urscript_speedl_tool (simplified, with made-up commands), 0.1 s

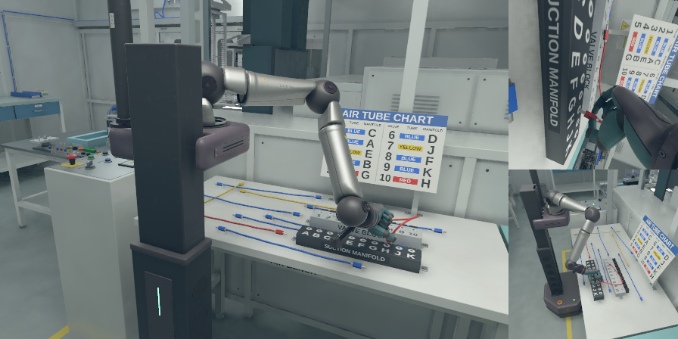R 419 485 950, 83 56 0, 0 0 100, 1, tips 17 34 107, 19 56 109, 6 45 63, -10 43 56, -22 42 51. Base. Camera 554, 1 29 96, 100 -2 0

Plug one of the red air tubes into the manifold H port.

speedl(in_tool([0.015, 0.003, -0.002, 0.00, 0.00, 0.00]), a=5)
rq_move(254)
set_thumb([0.000, 0.000, 0.000])
set_index([0.000, 0.000, 0.000])
set_middle([0.000, 0.000, 0.000])
set_ring([0.000, 0.000, 0.000])
set_little([0.000, 0.000, 0.000])
set_base([0.000, 0.000, 0.00])
